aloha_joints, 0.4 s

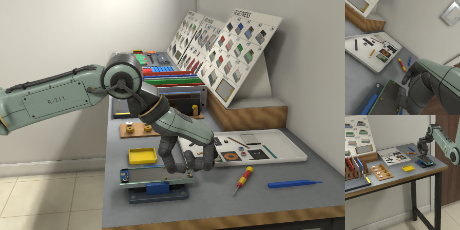R joints 29 7 99 4 -67 -6, 580 -237 41, 4 -2 -100, 92 -39 4, 3, tips 22 41 129, 24 72 130, 8 53 90, -13 49 80. Torso joints 745. Base. Camera 201 -787 425, 49 80 -35, 85 -52 0
[0.500, 0.115, 1.731, 0.065, -1.163, -0.105, 0.02, 0.022, 0.041, 0.129, 0.024, 0.072, 0.130, 0.008, 0.053, 0.090, -0.013, 0.049, 0.080, 0.745, 0.000, 0.000, 0.000]

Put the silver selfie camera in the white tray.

[0.500, 0.112, 1.716, 0.066, -1.145, -0.106, 0.03, 0.022, 0.040, 0.128, 0.024, 0.073, 0.130, 0.008, 0.053, 0.090, -0.013, 0.049, 0.080, 0.745, 0.000, 0.000, 0.000]
